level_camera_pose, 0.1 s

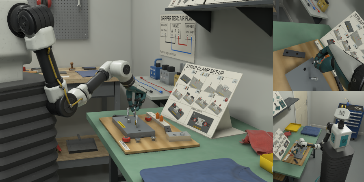R -7 402 1638, 1 100 0, 67 0 74, 6, tips 15 35 124, 24 56 125, 6 56 125, -10 42 56, -22 42 51. Base. Camera 481, 0 19 98, 100 0 0
R498600659501600500567500574006t500500500i500500500m500500500r500500500l500500500 B500500500

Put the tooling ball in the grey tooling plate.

R498601659500600500567500574000t501507498i499496499m500498499r500500501
